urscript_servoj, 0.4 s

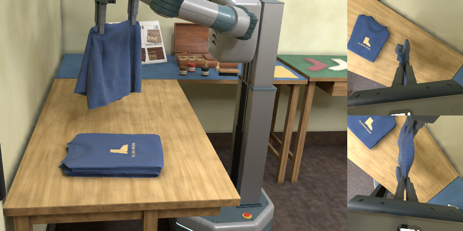R joints 118 0 -89 85 114 -96 48, 525 113 432, 7 -6 -100, 60 -80 9, 6. L joints 107 35 -84 86 101 -103 -90, 660 212 408, 6 -3 -100, 60 -80 6, 8. Torso joints 738. Base. Camera 638 1882 710, -16 -91 -37, -99 16 5
servoj([2.0610, -0.0006, -1.5497, 1.4757, 1.9821, -1.6840, 0.8437]) # right
rq_move(242) # right
servoj([1.8666, 0.6087, -1.4598, 1.4973, 1.7695, -1.7992, -1.5701]) # left
rq_move(240) # left
set_torso([0.738])
set_base([0.000, 0.000, 0.0000])

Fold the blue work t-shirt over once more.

servoj([2.0746, -0.0850, -1.5267, 1.4640, 2.0590, -1.6035, 1.1318]) # right
rq_move(245) # right
servoj([1.9322, 0.6633, -1.5586, 1.5672, 1.8355, -1.8178, -1.7711]) # left
rq_move(242) # left
set_base([0.000, 0.000, -0.0003])
